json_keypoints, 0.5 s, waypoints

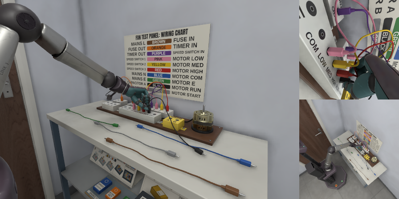R 670 -101 69, 4 -73 -68, 100 0 6, 0, tips 13 37 123, 16 59 125, 6 46 64, -10 43 57, -22 41 52. Base. Camera 107 -543 302, 77 59 -25, 60 -80 0
{"arm": {"points": [665.3, -14.1, 151.3, 659.9, -101.4, 68.6, 679.9, -101.5, 69.8], "thumb": [13.4, 37.5, 123.3], "index": [16.4, 58.8, 125.3], "middle": [6.3, 45.6, 63.7], "ring": [-10.2, 43.0, 57.3], "little": [-21.5, 41.4, 51.8]}, "base": [0.0, 0.0, 0.000]}

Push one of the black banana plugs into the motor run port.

{"arm": {"points": [656.9, 2.1, 185.7, 643.9, -85.5, 103.0, 677.5, -85.7, 104.7], "thumb": [15.3, 27.6, 124.0], "index": [14.6, 66.4, 125.0], "middle": [6.4, 44.4, 75.2], "ring": [-10.1, 39.9, 65.3], "little": [-20.5, 39.4, 58.8]}}
